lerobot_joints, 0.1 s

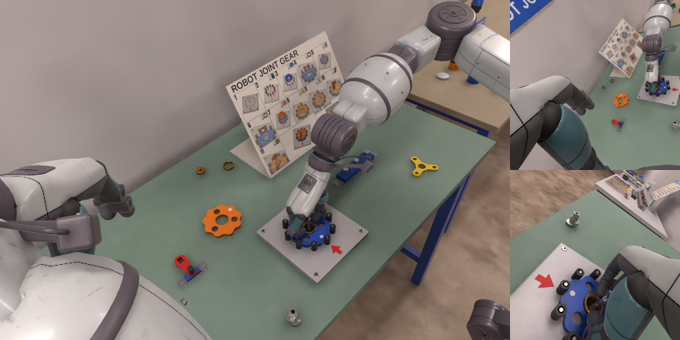R joints 141 29 -106 110 96 -42 5, 653 118 25, 0 -1 -100, 25 97 -1, 15, tips 24 33 134, 26 81 136, 8 56 79. L joints 149 60 -56 61 104 -115 -35, 669 560 479, 0 0 -100, -61 79 0, 119, tips 21 14 152, 30 -130 154, 6 -130 154. Torso joints 280. Base. Camera 380 644 820, 45 -56 -70, -83 -55 -9
{"right_j1.pos": 140.6, "right_j2.pos": 29.0, "right_j3.pos": -105.6, "right_j4.pos": 110.2, "right_j5.pos": 96.1, "right_j6.pos": -41.7, "right_j7.pos": 4.5, "right_grip.pos": 13, "right_thumb_x.pos": 24.2, "right_thumb_y.pos": 32.8, "right_thumb_z.pos": 133.9, "right_index_x.pos": 25.7, "right_index_y.pos": 81.1, "right_index_z.pos": 136.1, "right_middle_x.pos": 8.5, "right_middle_y.pos": 55.9, "right_middle_z.pos": 78.5, "left_j1.pos": 149.2, "left_j2.pos": 59.7, "left_j3.pos": -56.4, "left_j4.pos": 61.3, "left_j5.pos": 103.7, "left_j6.pos": -115.2, "left_j7.pos": -34.6, "left_grip.pos": 100, "left_thumb_x.pos": 21.4, "left_thumb_y.pos": 13.5, "left_thumb_z.pos": 151.9, "left_index_x.pos": 29.9, "left_index_y.pos": -129.6, "left_index_z.pos": 153.6, "left_middle_x.pos": 5.8, "left_middle_y.pos": -130.1, "left_middle_z.pos": 154.5, "t1.pos": 280.0, "forward.pos": 0.0, "left.pos": 0.0, "turn_left.pos": 0.0}

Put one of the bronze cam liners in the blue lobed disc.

{"right_j1.pos": 140.6, "right_j2.pos": 29.0, "right_j3.pos": -105.6, "right_j4.pos": 110.2, "right_j5.pos": 96.2, "right_j6.pos": -41.7, "right_j7.pos": 4.5, "right_grip.pos": 13, "right_thumb_x.pos": 24.2, "right_thumb_y.pos": 31.8, "right_thumb_z.pos": 133.9, "right_index_x.pos": 25.7, "right_index_y.pos": 82.1, "right_index_z.pos": 136.1, "right_middle_x.pos": 8.5, "right_middle_y.pos": 55.9, "right_middle_z.pos": 78.4, "left_j1.pos": 149.2, "left_j2.pos": 59.6, "left_j3.pos": -56.4, "left_j4.pos": 61.4, "left_j5.pos": 103.7, "left_j6.pos": -115.2, "left_j7.pos": -34.6, "left_grip.pos": 100, "left_thumb_x.pos": 21.4, "left_thumb_y.pos": 13.5, "left_thumb_z.pos": 151.9, "left_index_x.pos": 29.9, "left_index_y.pos": -129.6, "left_index_z.pos": 153.6, "left_middle_x.pos": 5.8, "left_middle_y.pos": -130.1, "left_middle_z.pos": 154.5, "t1.pos": 280.1, "forward.pos": 0.0, "left.pos": 0.1, "turn_left.pos": 0.0}
